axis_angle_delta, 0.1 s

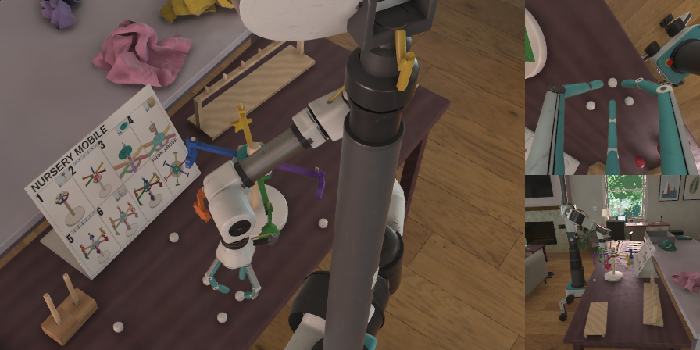R 339 -286 54, 0 -1 -100, -25 97 -1, 42, tips 0 -27 200, 23 13 199, -24 14 200. Base. Camera -153 409 1574, 32 -52 -79, -86 -51 -1

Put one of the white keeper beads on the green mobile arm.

position: -0.1 -0.1 -0.9; gripper: 4.2; thumb: 0.0 0.0 0.0; index: 0.0 0.0 0.0; middle: 0.0 0.0 0.0
base: 0.0 0.0 0.0
